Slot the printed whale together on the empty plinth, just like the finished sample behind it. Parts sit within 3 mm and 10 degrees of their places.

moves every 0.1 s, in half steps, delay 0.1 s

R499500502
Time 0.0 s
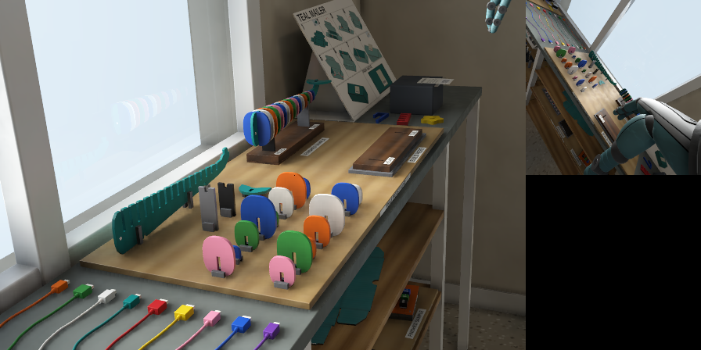C519 R605540533500600500403500524081t513490603i518589604m503590605e651517458

Rm500499500
Ri498500500m500484499
Ri496500500m500463488
Ri496500500m501453468
Ri497500500m502465463
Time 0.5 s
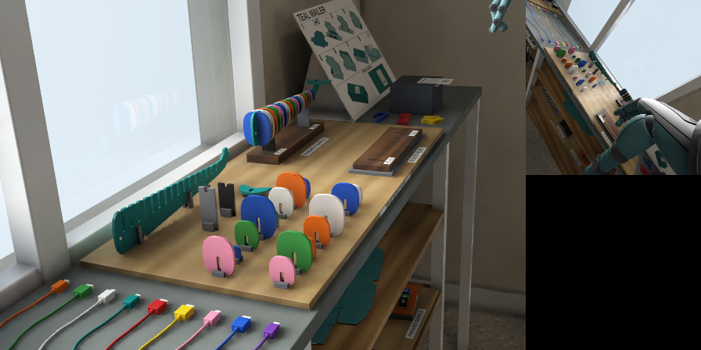C519 R605540533500600500403500524073t513490603i515589604m503562599e651517458

hold
hold
Rm500499494
Rm500500496
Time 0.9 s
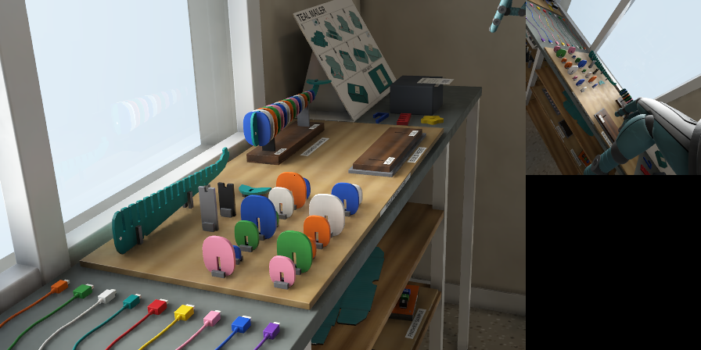C519 R605540533500600500403500524060t513490603i513589604m505536566e651517458

R497494500m500500497
R497480500e500482500
R497462500e500464500
R499446502e500448500
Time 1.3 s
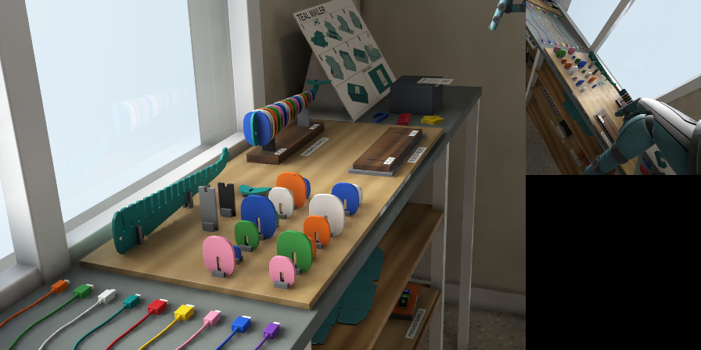C519 R605538533500600500403500524061t513489603i513589604m505536563e651517459

R499442502e500444500
R499450502e501444498
R499468502e501460498
hold
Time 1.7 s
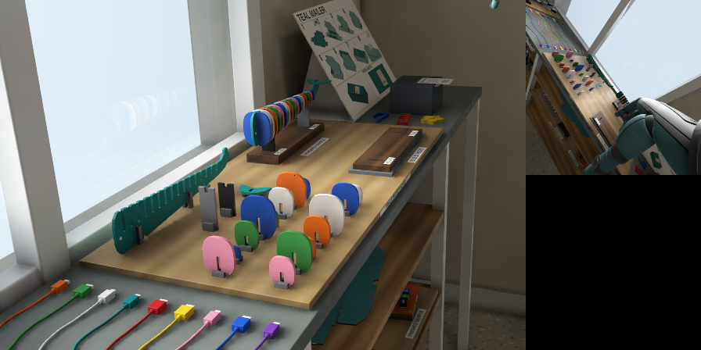C519 R605530533500600500403500524061t513489603i513589604m505536563e651508459

hold
hold
hold
B503500497
B513498485
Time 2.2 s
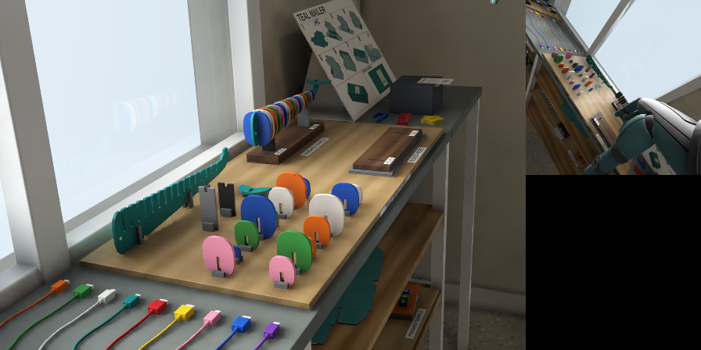C519 R605529533500600500403500524061t513489603i513589604m505536563e651506458

B527494467
B540491451
B546489444
B544490446
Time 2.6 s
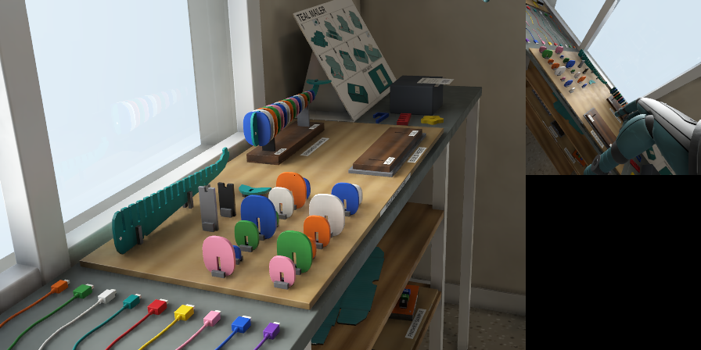C519 R603529542500600500405500532061t513489603i513589604m505536563e642506464

R503498500 B535492457
B520496474
hold
hold
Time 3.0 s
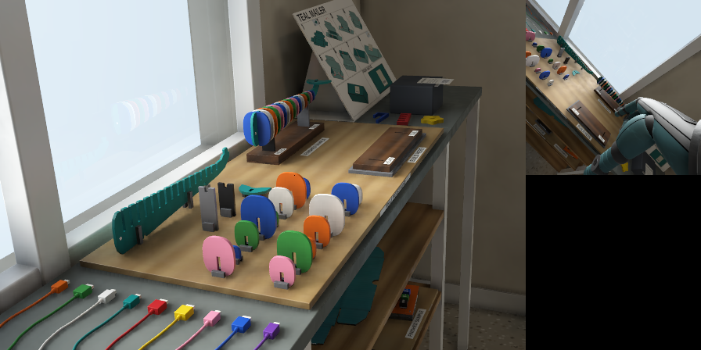C519 R600529556500600500410500543061t513489603i513589604m505536563e630506473

hold
hold
hold
hold
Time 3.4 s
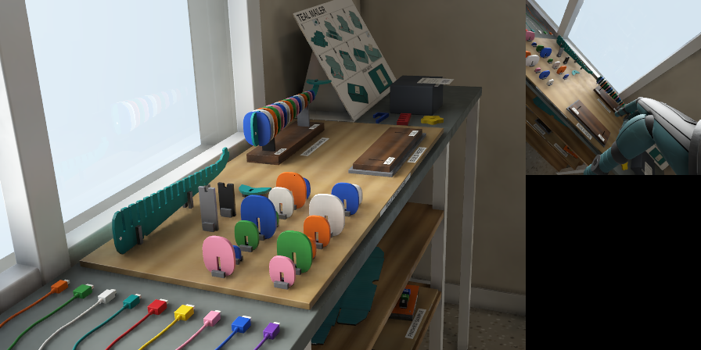C519 R602529555500600500410500544061t513489603i513589604m505536563e631506473

hold
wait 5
R478508493t500505501i500496501
R455518483t500510501i500490501
R425532470t500512501i500488501
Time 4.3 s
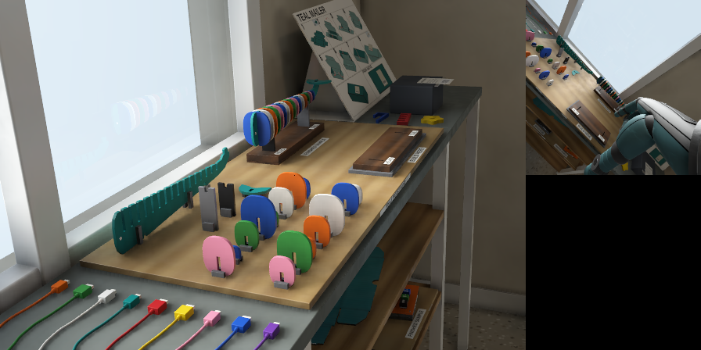C519 R600529555500600500410500544056t513492604i513586605m505536563e631506472

R402540461497500500500t500513500i500487500
R385548453t500512500i500488500
R375550450t500512500i500488500
R373552449499500502500t500506500i500495500m500500499
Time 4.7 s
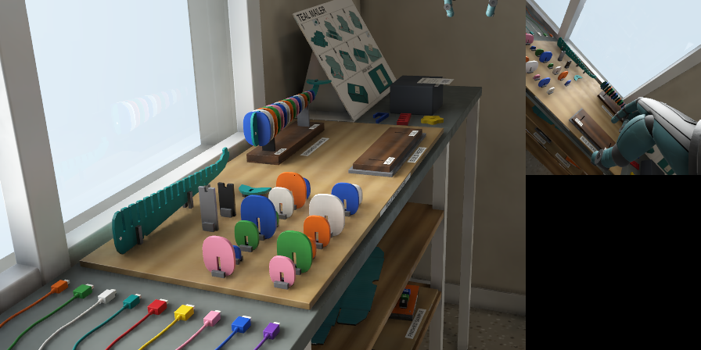C519 R585536549500600499410500544033t513508605i513570605m505536563e633506468

R371552448498500503500t501518497i501483497m500500498
R373554449t500502500i500498500m500500499
R373554449496498502500t500502500i500497500
R373554449t499495501i499506501m500500501
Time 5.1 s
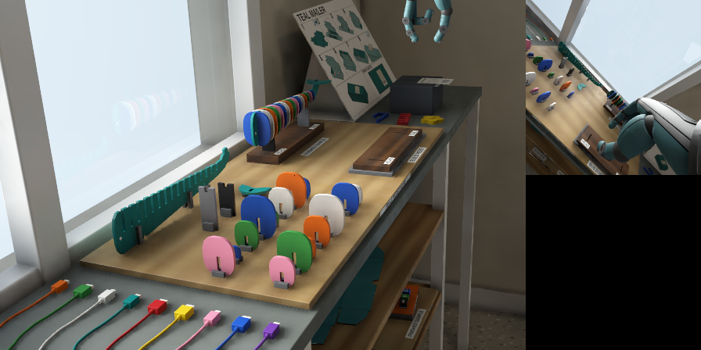C519 R564544540499600498410500544017t513518604i513559605m505536561e633506467

R371554448
R371554448498500503500
R371554448
R373552449498500503500
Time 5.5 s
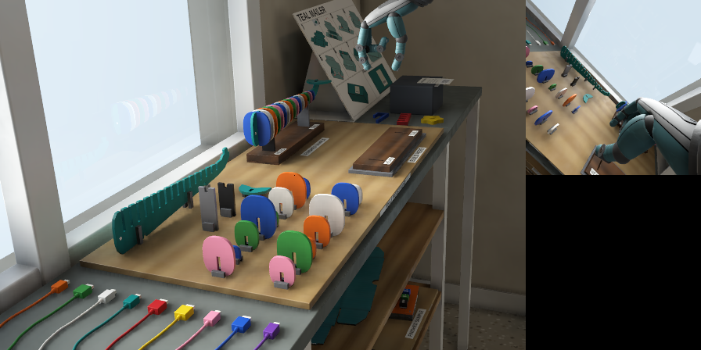C519 R544553531499600496410501543022t513515605i513563605m505536562e627505471

R373554449
R373554449
R373554449498500503500
R373552449
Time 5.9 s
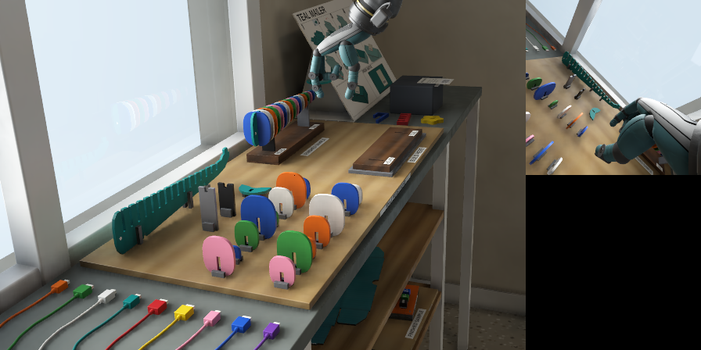C519 R523562523498600496410501543022t513515605i513564605m505536562e618506476

R373552449498498503500
R373552449498498503500
R373554449
R373554449
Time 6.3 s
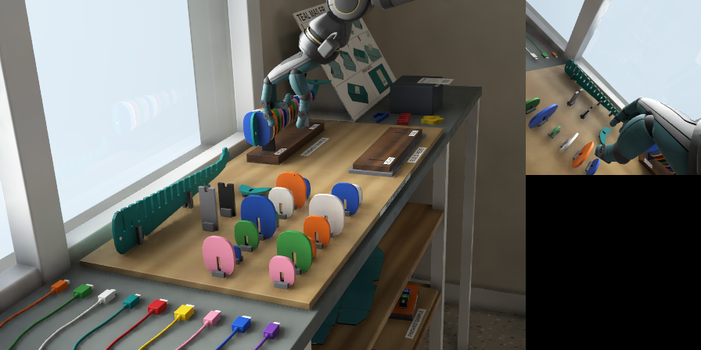C519 R503570514497600494409500543023t513515605i513564605m505536562e603510482

R373554449499500502500
R376552452498500503500
R385552456
R413550466
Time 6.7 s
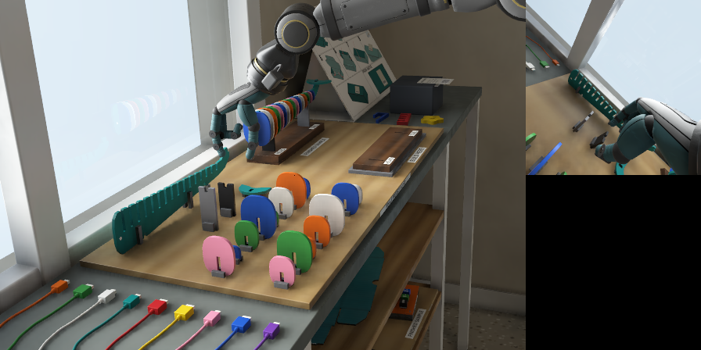C519 R482579505497600493409500542023t513515605i513564605m505536562e586519483

R441546478499500502500
R470530490
R487516498
hold
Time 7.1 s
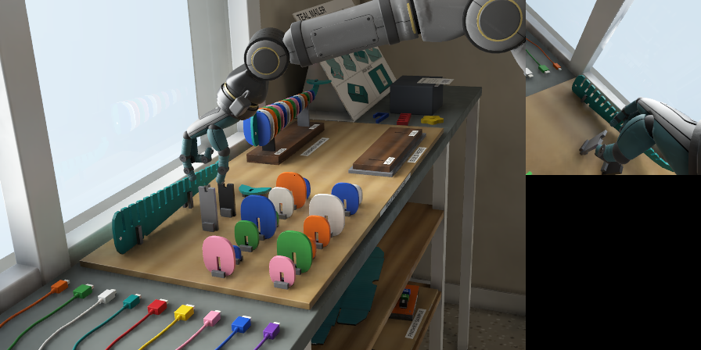C519 R472586501496600492409500542023t513515605i513564605m505536562e576529483

hold
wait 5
R503498502
hold
hold
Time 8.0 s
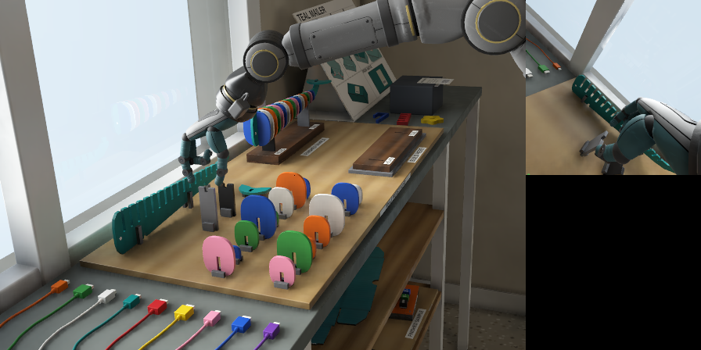C519 R472586501496600492409500542023t513515605i513564605m505536562e575529483

hold
R502516501
R502532501
R502548501500502500500
R502554501
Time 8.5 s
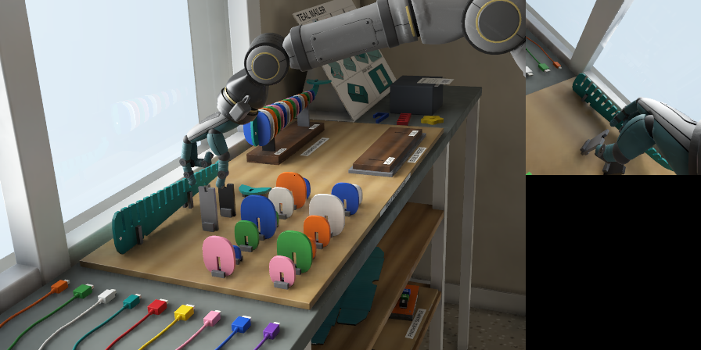C519 R472588501496600492409500542023t513515605i513564605m505536562e575529483

R502558501500502500500
R502558501500502500500
R502554501
R502546501500502500500
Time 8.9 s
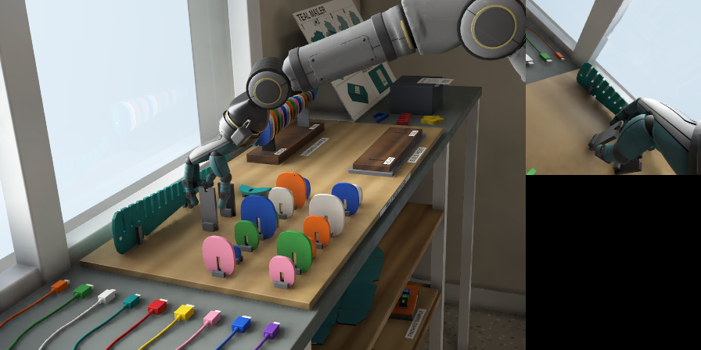C519 R473597501496600492410500543023t513515605i513564605m505536562e574531482

R502532501
hold
hold
Rt500504500i500498500
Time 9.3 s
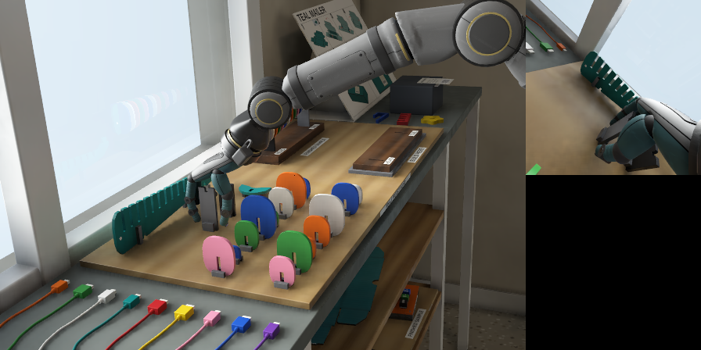C519 R473603501496600492410500544023t513515605i513564605m505536562e573533482

Rt500506500i500495500
hold
Rt500505500i500496500
Rt500504500i500496500
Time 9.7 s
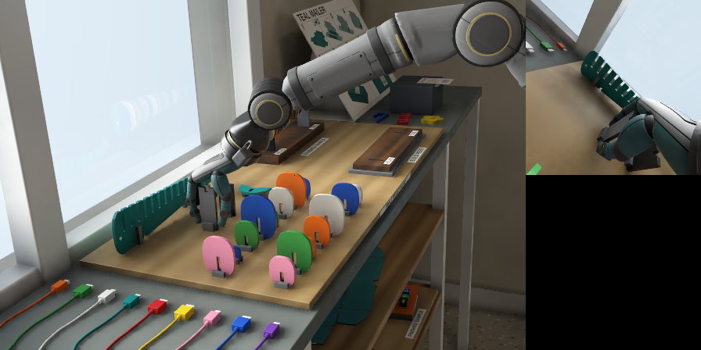C519 R473604501496600492410500544016t513520605i513560605m505536562e573533482

Rt500500499i500499500
Rt501505499i501494499m500500499
Rt501511497i502489497m500500497
Rt501515496i502486496
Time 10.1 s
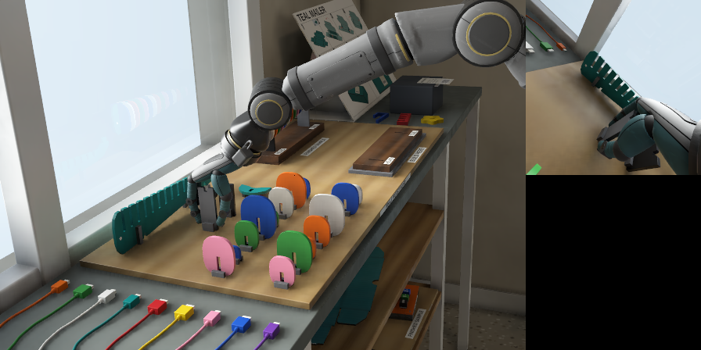C519 R473604501496600492410500544014t513521604i513558605m505536562e573533482

Rm500500497
Ri501486496m500500497
hold
Rm500500497
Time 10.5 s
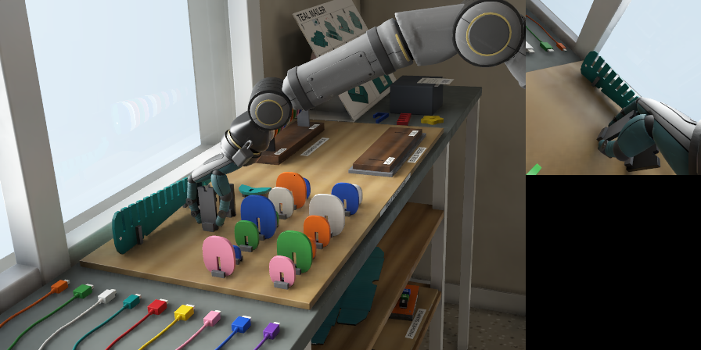C519 R473604501496600492410500544012t513522604i513557605m505537558e573533482

hold
hold
R502480501m500500498
R502458504
R514432515
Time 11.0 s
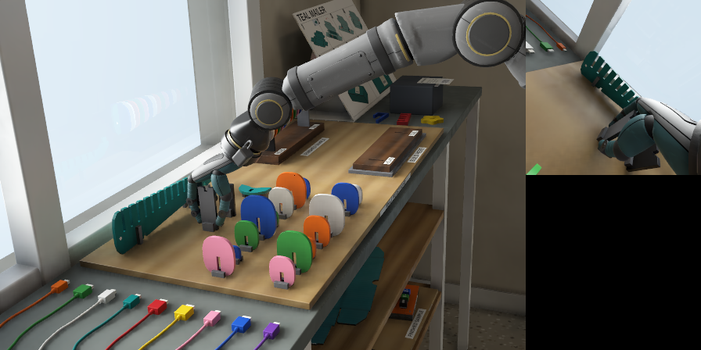C519 R473603501496600492410500544012t513522604i513557605m505537555e573533482

R529418532497500500500m500501499
R550416553496500502500
R569424575496500502500
R584446588493500502500
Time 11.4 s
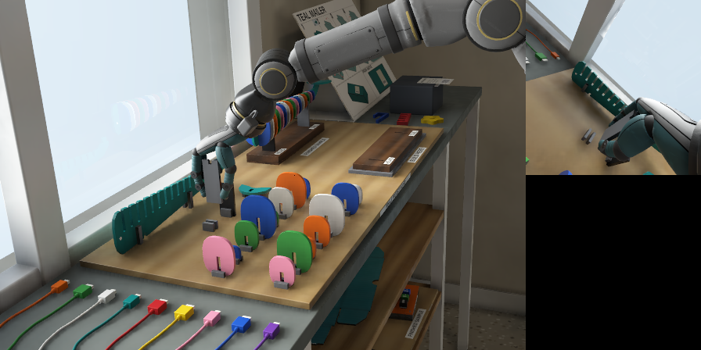C519 R476592505496600491410500544013t513522604i513557605m505537553e578527484

R592466597493500502500
R598482602493500502500
R599492605493500502500
R599502605493500502500
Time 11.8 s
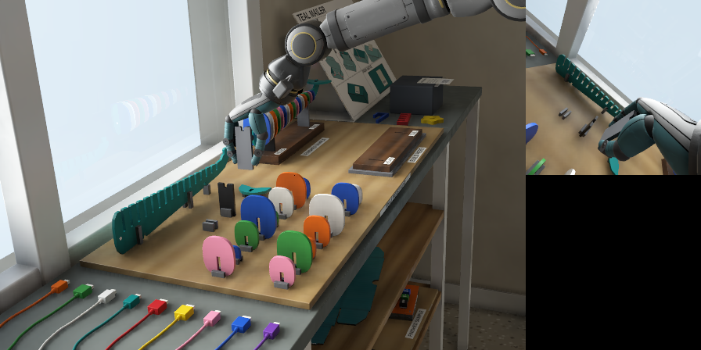C519 R490584520494599488410500544013t513522604i513557605m505538553e589519491

R599508605492500504500
R599512605492500504500
R599514605492500504500
R599514605492500504500
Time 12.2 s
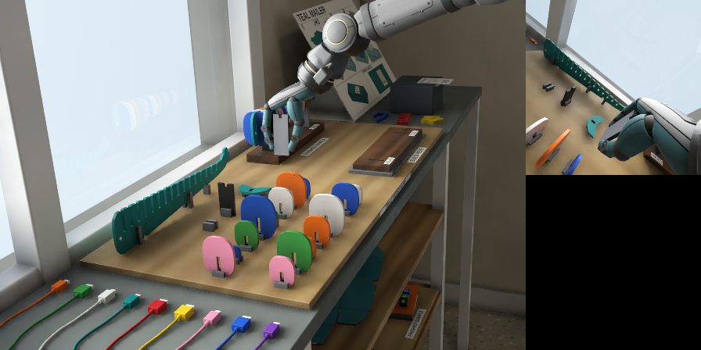C519 R506585537492598484410500544013t513522604i513557605m505538553e599517498

R600514603
R599514605493500502500
R599514605493500502500
R599516605492500504500
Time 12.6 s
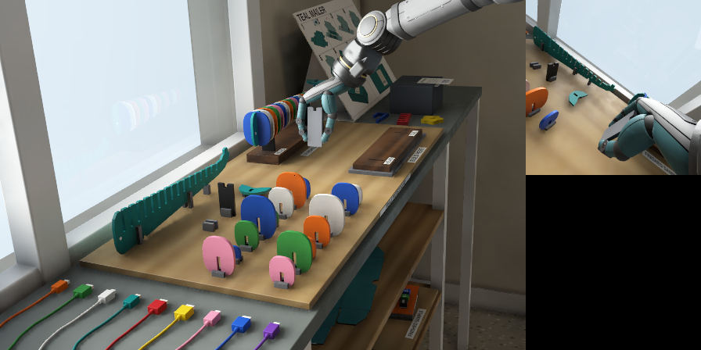C519 R521588554490598480410500544013t513522604i513557605m505538553e606518505

R599516605494500505500
R600516603494500505500
R599516605495500504500
R599516605493500502500
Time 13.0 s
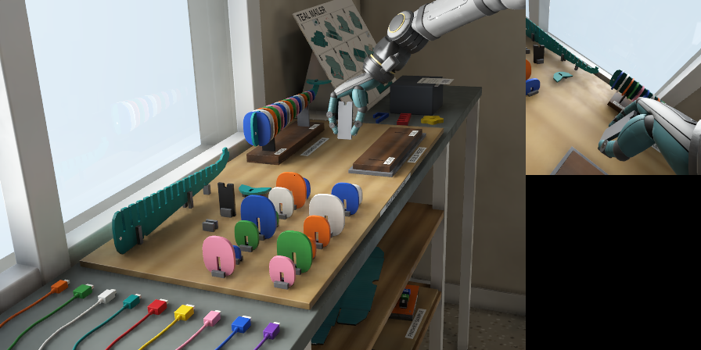C519 R537590571488596476410500544013t513522604i513557605m505538553e613522514

R599516605493500502500
R598516602492500504500
R598516602494500505500
R597514601495500504500
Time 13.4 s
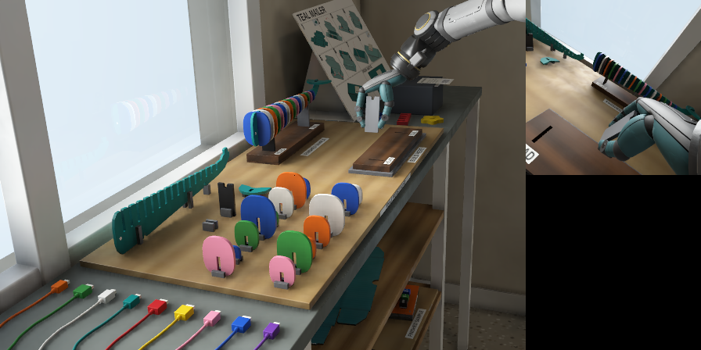C519 R553593588486595472410500544013t513522604i513557605m505538553e617531523

R589516595495500504500
R570520573496500502500
R547524548
R525520524
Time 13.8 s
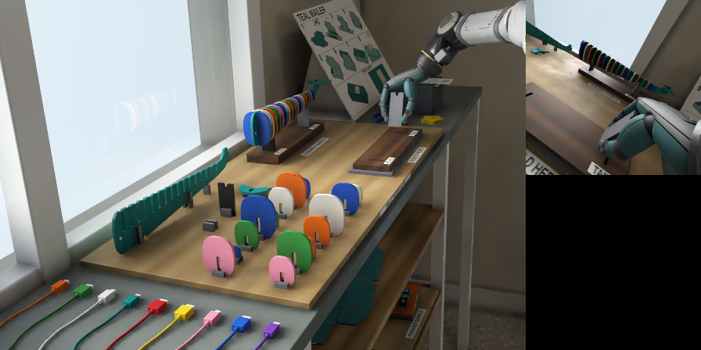C519 R567595603484594469410499544013t513522604i513557605m505538553e618549533

hold
R502504504500500500500
hold
hold
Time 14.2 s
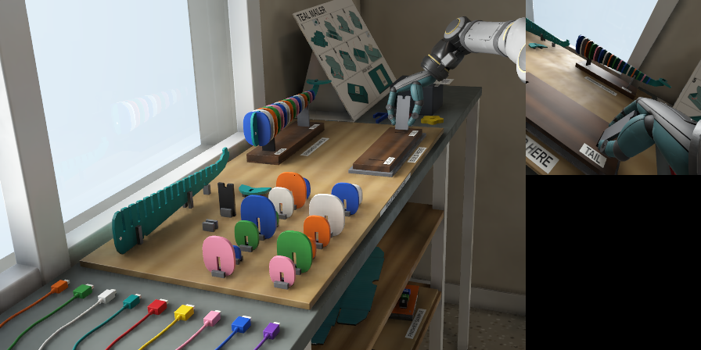C519 R570598606484593468410499544013t513522604i513557605m505538553e617556535

hold
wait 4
R498500499
hold
hold
